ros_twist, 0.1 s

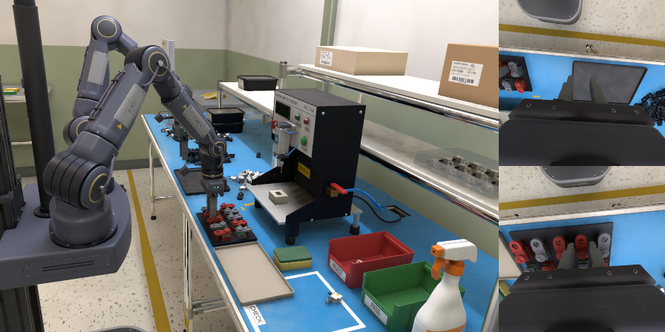R 431 15 42, 0 0 -100, -1 100 0, 28. L 389 272 153, 0 0 -100, -2 100 0, 30. Base. Camera 139 -1120 622, 32 88 -34, 94 -33 5

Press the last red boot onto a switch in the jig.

right_twist: {linear: {x: 0.009, y: -0.003, z: 0.069}, angular: {x: 0.00, y: 0.00, z: 0.00}}
right_gripper: {position: 0.028}
left_twist: {linear: {x: 0.000, y: 0.000, z: 0.000}, angular: {x: 0.00, y: 0.00, z: 0.00}}
left_gripper: {position: 0.030}
cmd_vel: {linear: {x: 0.000, y: 0.000}, angular: {z: 0.00}}
